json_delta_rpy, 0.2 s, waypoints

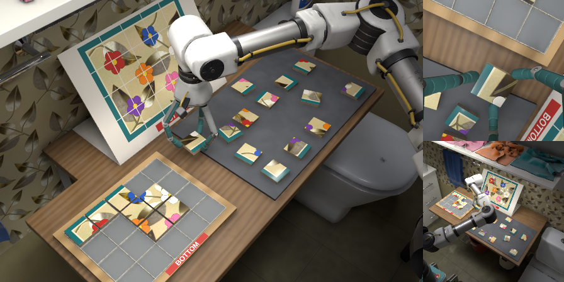R 629 -195 64, 0 0 -100, 98 -22 0, 54, tips 0 -30 199, 31 18 199, -30 17 200. Base. Camera 204 388 859, 36 -56 -74, -84 -55 1

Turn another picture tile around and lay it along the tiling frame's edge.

{"arm": {"position": {"x": -16.3, "y": 27.1, "z": 0.8}, "rotation": {"roll": 0.1, "pitch": 0.0, "yaw": 23.5}, "grip": 0.23, "thumb": {"thumb_x": 0.0, "thumb_y": 2.9, "thumb_z": -0.5}, "index": {"index_x": -7.5, "index_y": -3.3, "index_z": -1.1}, "middle": {"middle_x": 7.8, "middle_y": -3.4, "middle_z": -1.3}}}
